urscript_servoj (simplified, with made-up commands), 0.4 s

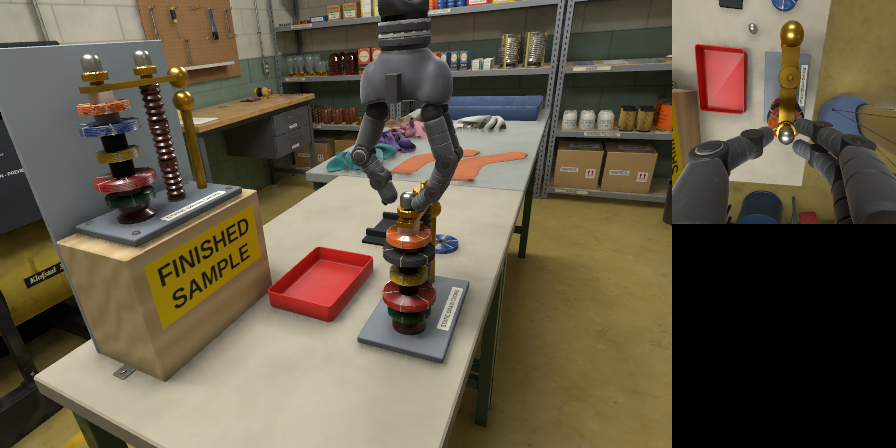R joints -10 127 7 129 -62 24 -17, 524 -495 1113, 0 0 -100, -93 37 0, 24, tips 0 -24 177, 15 23 178, -15 23 178. Torso joints 702. Base. Camera 560 31 1306, 11 -91 -41, -99 -8 -8
servoj([-0.1787, 2.2110, 0.1282, 2.2569, -1.0880, 0.4151, -0.3048])
rq_move(214)
set_thumb([0.000, -0.024, 0.177])
set_index([0.015, 0.023, 0.178])
set_middle([-0.015, 0.023, 0.178])
set_torso([0.702])
set_base([0.000, 0.000, 0.0000])

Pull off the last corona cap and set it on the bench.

rq_move(239)
set_thumb([0.000, -0.016, 0.177])
set_index([0.015, 0.015, 0.178])
set_middle([-0.015, 0.015, 0.178])
set_base([0.000, 0.000, -0.0002])
